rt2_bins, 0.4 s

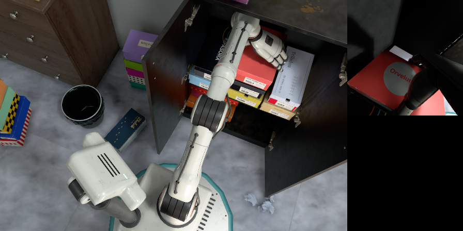R 808 -66 734, 20 8 -98, 11 -99 -5, 136, tips 22 -27 168, 30 157 172, 6 152 178, -17 151 172, -39 159 137. Base. Camera -66 -38 1871, 35 16 -92, 43 -90 0

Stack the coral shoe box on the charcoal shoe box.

0 128 128 121 128 128 128 0 128 128 128 128 128 128 128 128 128 128 128 128 128 128 128 128 128 128
